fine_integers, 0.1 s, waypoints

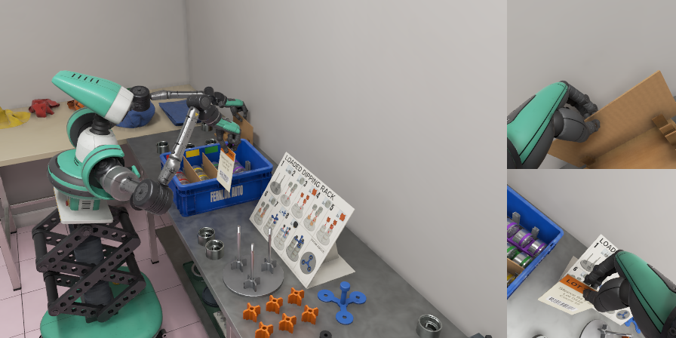R 464 -379 324, 0 -2 -100, 100 1 0, 0, tips 15 40 124, 24 51 125, 7 52 126, -10 43 56, -22 42 51. L 824 286 118, 35 -1 -94, -94 6 -35, 0, tips 15 -41 124, 23 -54 126, 6 -54 125, -10 -40 63, -21 -39 57. Base. Camera -106 -1726 1059, 39 78 -49, 90 -44 1
46371,-37924,32365,21956,22241,-196,0,1504,3985,12369,2399,5089,12533,666,5225,12550,-1044,4313,5561,-2197,4168,5076,82416,28625,11765,-19705,20868,-3632,0,1513,-4063,12378,2345,-5378,12558,594,-5401,12467,-996,-4016,6290,-2097,-3935,5701,0,0,0

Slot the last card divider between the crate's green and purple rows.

46255,-37891,32370,21952,22241,-190,0,1820,5869,11571,2103,4028,12069,554,4449,12143,-1021,4260,5565,-2138,4123,5159,82433,28625,13756,-19870,20687,-3571,0,1719,-5849,11638,2105,-4313,12165,549,-4676,12103,-994,-4015,5935,-1998,-3934,5506,-2,34,2
